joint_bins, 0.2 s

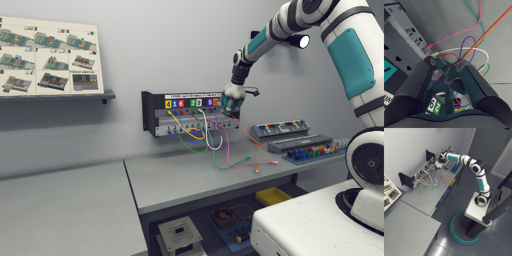R joints 11 28 82 6 53 -113, 720 -106 1118, 30 2 -95, -16 99 -3, 7, tips 0 -2 139, -14 5 115, 6 11 139, -7 18 142, 20 7 90. Torso joints 703. Base. Camera -76 448 1308, 88 -40 -27, -41 -91 2

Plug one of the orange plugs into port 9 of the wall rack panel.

127 123 129 123 131 129 0 128 128 128 128 128 128 128 128 128 128 128 128 128 128 128 128 128 128 128
